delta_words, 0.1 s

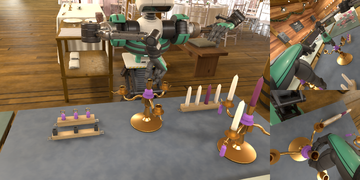R 90 471 937, -32 92 -25, 71 40 58, 28, tips 16 24 124, 24 66 125, 6 68 125, -10 42 57, -22 41 51. L 431 323 1130, -37 87 -34, 63 50 59, 96, tips 15 12 123, 21 -106 124, 4 -106 125, -13 -107 122, -28 -104 102. Base. Camera 716, 2 49 87, 100 -4 0

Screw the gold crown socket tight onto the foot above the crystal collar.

R right 1 down 2 near 3 tipnear 1 cw 30 close 15t500518495i499493498m500490497r499501500l500500500 L right 1 near 1 B500500500
